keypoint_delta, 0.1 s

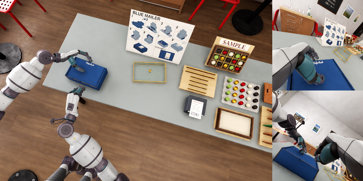R -318 989 296, 20 65 73, 17 -76 63, 0, tips 21 50 154, 30 66 155, 5 69 155. L -319 1050 501, 68 62 -39, -45 -7 -89, 70, tips 23 -12 153, 30 -103 155, 6 -102 155. Base. Camera 1936, 2 96 29, 100 -2 0

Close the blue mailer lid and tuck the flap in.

R500500500500504498502497504t500501500i500499500m500500500 L501505498504501505499499497t496499500i500499499m500501499 B500500500
